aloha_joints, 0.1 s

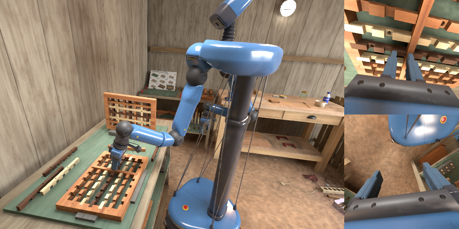R joints -9 -42 138 0 -96 8, 184 -200 800, 0 0 -100, 0 100 0, 94. L joints 72 11 109 10 -109 -37, 252 623 887, 22 13 -97, -50 86 0, 24. Torso joints 660. Base. Camera -377 1008 1472, 56 -74 -38, -78 -62 6
[1.255, 0.195, 1.903, 0.176, -1.901, -0.654, 0.25, -0.150, -0.730, 2.400, 0.000, -1.669, 0.147, 1.00, 0.660, 0.000, 0.000, 0.000]

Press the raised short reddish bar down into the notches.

[1.256, 0.186, 1.877, 0.176, -1.870, -0.661, 0.26, -0.162, -0.728, 2.401, -0.002, -1.672, 0.159, 1.00, 0.659, 0.000, 0.000, 0.000]
